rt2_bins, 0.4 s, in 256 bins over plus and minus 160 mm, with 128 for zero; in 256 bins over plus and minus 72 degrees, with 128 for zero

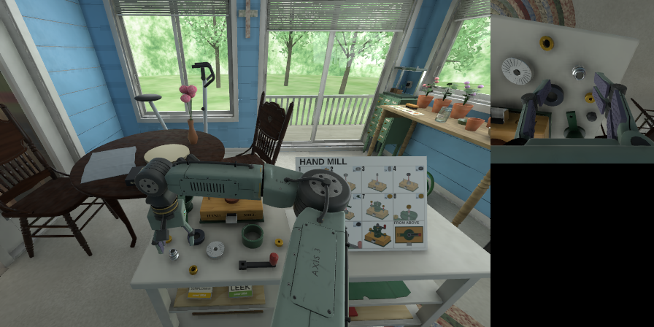R 603 260 58, 5 1 -100, -28 96 0, 74. Base. Camera 246 11 551, 86 10 -50, 12 -99 0

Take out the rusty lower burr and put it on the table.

0 190 91 162 133 111 102 98 128 128 128
